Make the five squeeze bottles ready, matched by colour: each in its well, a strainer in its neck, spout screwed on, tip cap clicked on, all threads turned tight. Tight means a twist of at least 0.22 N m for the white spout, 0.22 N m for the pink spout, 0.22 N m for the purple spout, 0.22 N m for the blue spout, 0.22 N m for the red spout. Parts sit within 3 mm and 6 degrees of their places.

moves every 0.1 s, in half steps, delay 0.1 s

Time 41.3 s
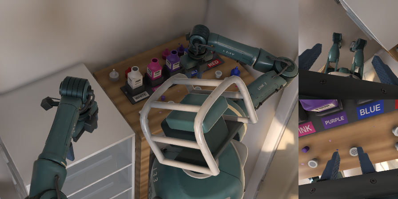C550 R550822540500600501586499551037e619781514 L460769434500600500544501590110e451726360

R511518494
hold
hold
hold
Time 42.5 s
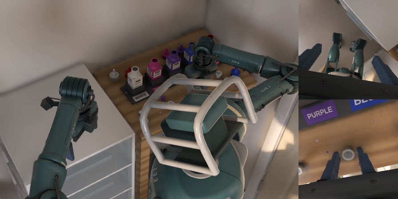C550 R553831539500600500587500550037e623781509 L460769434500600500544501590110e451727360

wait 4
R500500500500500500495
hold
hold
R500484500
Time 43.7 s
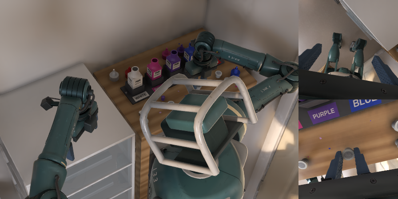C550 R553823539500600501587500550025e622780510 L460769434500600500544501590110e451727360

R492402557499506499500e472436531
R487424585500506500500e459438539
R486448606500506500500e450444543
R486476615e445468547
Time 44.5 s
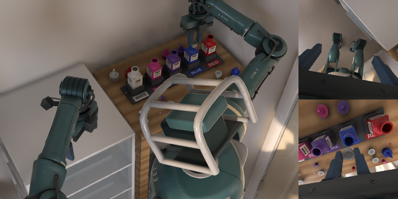C550 R549800571500600499590500544025e605765526 L460769434500600499544501590110e451726360

hold
R500500503
hold
hold
R499506501
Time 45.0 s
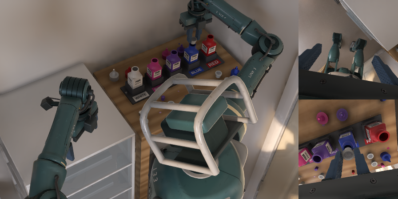C550 R548800574500600500590500544025e603765527 L460769434500600500544501590110e451727360

R499512501
R500518500
R500520500
R500520500
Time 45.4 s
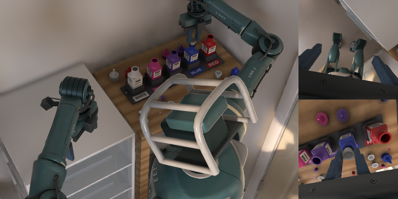C550 R548802574500600500590500544025e604765527 L460769434500600500544501590110e451727360

R500518500
R500510500
hold
hold
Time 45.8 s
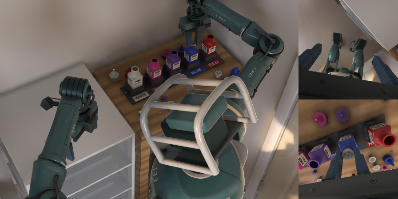C550 R548806574500600500590500544025e604765526 L460769434500600500544501590110e451727360

R501502501500502500512
hold
hold
hold
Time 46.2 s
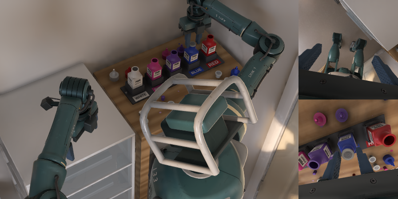C550 R548806574500600500590500543037e604765526 L460769434500600500544501590110e451727360

R500494500
R500488497
R507492487500502500500
R518510467500508500500
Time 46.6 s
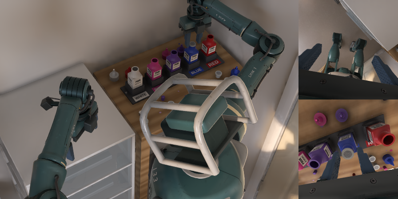C550 R548805574500600500590500543037e604765526 L460769434500600500544501590110e451727360

R538534447500516500500
R560558436500522500500
R580572441500526500500
R596576459500528500500
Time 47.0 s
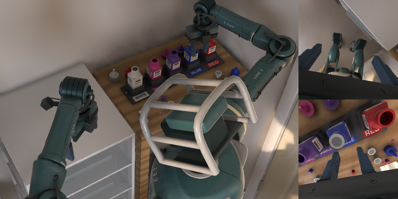C550 R556812565500600500594500534037e613759516 L460769434500600499544501590110e451727360

R587564482500524500500
R564544495500516500500
R538524501500508500500
R516510501
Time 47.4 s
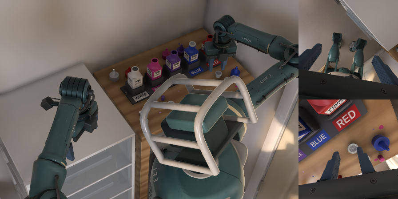C550 R573825560500600500599500517037e622755504 L460769434500600500544501590110e451727360

hold
R500500500
hold
R500504500
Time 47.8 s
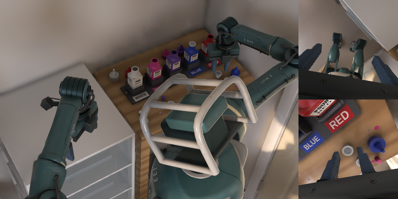C550 R575827560500600500599500516037e622755503 L460769434500600500544501590110e451727360

R497514500
R497522500e499514510
R497522500e501510504
R500514500
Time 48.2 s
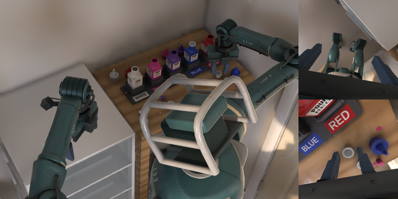C550 R575830560500600500599500516037e622756504 L460769434500600500544501590110e451727360

R500506500
hold
hold
R500500500500500500485
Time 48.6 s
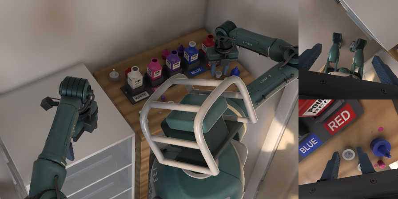C550 R574831560500600500599500516037e622757504 L460769434500600500544501590110e451727360

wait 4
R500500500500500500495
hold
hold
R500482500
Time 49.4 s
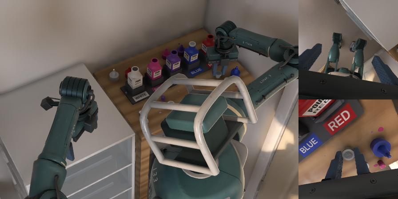C550 R574831560500600500599500516025e622757504 L460769434500600500544501590110e451727360

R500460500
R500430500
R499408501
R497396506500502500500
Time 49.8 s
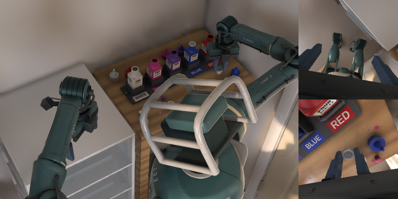C550 R574823560500600500599500516025e622755503 L460769434500600499544501590110e451727360

R493400516
R485424544e475500540
R477452572
R472478595
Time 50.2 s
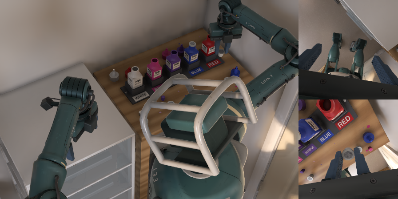C550 R573803564500600501599500515025e620752505 L460769434500600500544501590110e451727360

R470496599
R476504580
R484504551
R492502526
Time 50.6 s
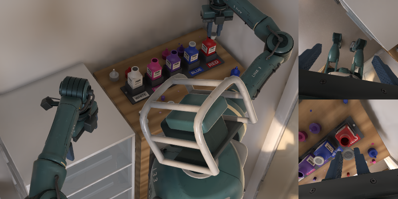C550 R568800581500600499599500515025e608757521 L460769434500600500544501590110e451727360

hold
hold
hold
R500506500
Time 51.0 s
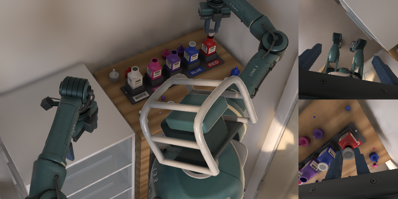C550 R566800586500600500599500515025e606758523 L460769434500600500544501590110e451727360

R501512501
R501518501
R500522500
R500522500
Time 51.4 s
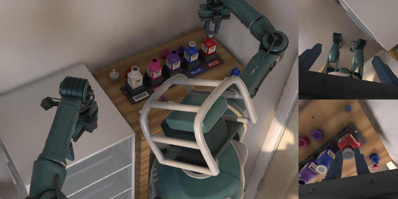C550 R566803586500600500599500515025e606758523 L460769434500600500544501590110e451727360

R500518500
R500510500
hold
hold
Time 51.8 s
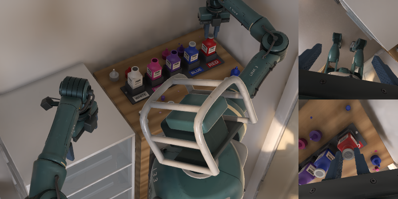C550 R566806586500600500599500515025e606759523 L460769434500600500544501590110e451727360

R500502500499500499512
hold
R500502500
hold
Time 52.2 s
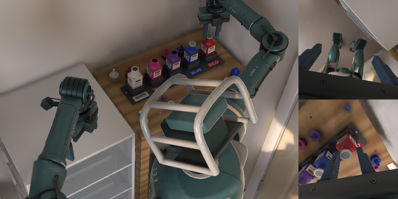C550 R566806586500600500599500515037e606759523 L460769434500600500544501590110e451727360

R500496500
R500484500
R503480491500502500500
R510488476500504500500
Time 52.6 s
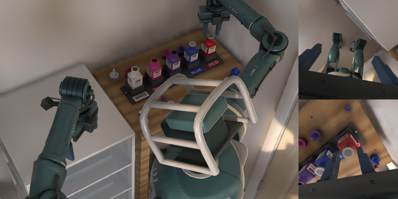C550 R566804586500600500599500515037e606758523 L460769434500600499544501590110e451727360

R521506456501506501500
R532528433501508501500
R539550415500510500500
R541568406499512499500
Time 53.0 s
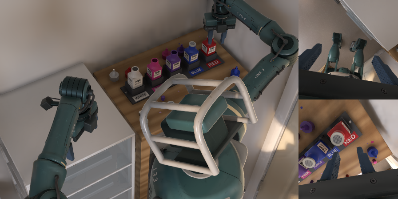C550 R571807575500600501599500510037e613755515 L460769434500600499544501590110e451727360

R541574409499512501500
R540570413499512501500
R532556427499510501500
R521540450
